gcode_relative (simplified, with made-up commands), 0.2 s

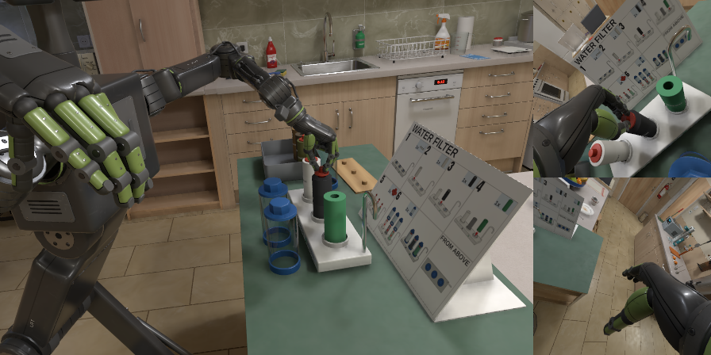R 309 -383 462, 0 0 -100, 100 0 0, 96, tips 15 -12 123, 21 106 124, 4 106 125, -13 107 122, -28 104 102. L 474 271 188, 1 -1 -100, -99 -11 -1, 6, tips 15 -35 124, 24 -56 126, 6 -57 125, -10 -43 56, -22 -42 51. Base. Camera 543 -652 595, -21 88 -42, 98 19 -9

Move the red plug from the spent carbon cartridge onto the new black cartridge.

T2 G91 G1 X-0.2 Y0.1 Z-5.4 A0.0 B0.0 C0.0 S0.0
